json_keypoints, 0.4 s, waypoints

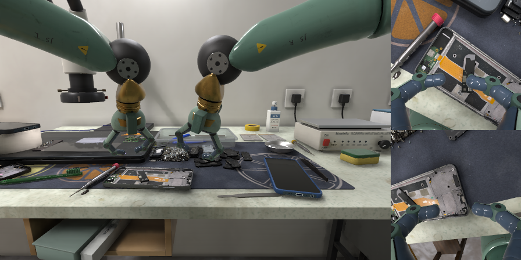R 471 3 805, 29 22 -93, -31 -90 -30, 26, tips 0 -19 85, 0 18 85. L 485 129 801, 30 15 -94, 45 -89 0, 16, tips 0 14 84, 0 -14 85. Camera 133 0 928, 98 0 -22, 0 -100 0
{"right": {"points": [437.2, -23.4, 916.6, 478.6, 23.3, 811.6, 464.2, -18.0, 797.6], "thumb": [0.0, -18.8, 84.9], "index": [0.0, 18.0, 85.1]}, "left": {"points": [448.1, 110.6, 914.1, 492.8, 112.6, 801.2, 476.3, 145.0, 801.1], "thumb": [0.0, 13.7, 84.1], "index": [0.0, -13.5, 85.0]}}

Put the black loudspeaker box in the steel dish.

{"right": {"points": [432.1, 10.8, 912.5, 475.9, 51.0, 807.1, 474.0, 20.4, 799.3], "thumb": [0.0, -15.5, 82.7], "index": [0.0, 7.0, 80.8]}, "left": {"points": [454.6, 189.8, 937.4, 499.2, 191.8, 824.6, 482.7, 224.3, 824.5], "thumb": [0.0, 13.8, 84.1], "index": [0.0, -13.6, 84.9]}}
